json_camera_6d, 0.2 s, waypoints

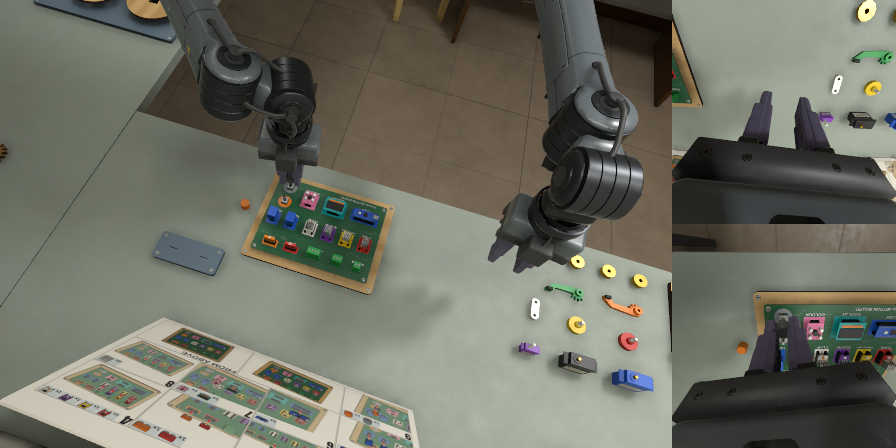R -81 -88 761, -8 44 89, 99 13 2, 15. L 261 50 641, -8 45 89, 90 41 -12, 30. Base. Camera 703, 8 -45 -89
{"right": {"position": [-0.081, -0.088, 0.761], "rotation": [0.110, -0.886, 0.451, 0.991, 0.134, 0.022], "gripper": 0.015}, "left": {"position": [0.261, 0.050, 0.641], "rotation": [0.422, -0.794, 0.438, 0.903, 0.411, -0.123], "gripper": 0.030}, "base": [0.000, 0.000, 0.000]}

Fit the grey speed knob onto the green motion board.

{"right": {"position": [-0.082, -0.088, 0.761], "rotation": [0.110, -0.885, 0.452, 0.991, 0.134, 0.021], "gripper": 0.000}, "left": {"position": [0.274, 0.053, 0.638], "rotation": [0.300, -0.841, 0.450, 0.950, 0.304, -0.065], "gripper": 0.030}, "base": [0.000, 0.000, 0.000]}
